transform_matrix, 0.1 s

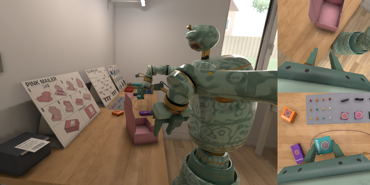R 474 -235 88, 33 8 -94, 21 -98 -1, 48. L 347 358 131, 18 -38 -91, -91 -41 0, 40. Base. Camera 391 820 377, 9 -97 -24, -99 -11 5
right matrix: 0.920 0.214 0.328 0.474 0.199 -0.977 0.079 -0.235 0.337 -0.007 -0.941 0.088; gripper: 0.048
left matrix: 0.372 -0.911 0.175 0.347 -0.826 -0.411 -0.384 0.358 0.422 -0.002 -0.906 0.131; gripper: 0.040
base: 0.000 0.000 0.000

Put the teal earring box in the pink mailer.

right matrix: 0.913 0.248 0.325 0.471 0.231 -0.969 0.090 -0.188 0.337 -0.007 -0.942 0.099; gripper: 0.041
left matrix: 0.372 -0.912 0.175 0.347 -0.826 -0.411 -0.385 0.358 0.423 -0.001 -0.906 0.131
base: 0.000 0.000 -0.001
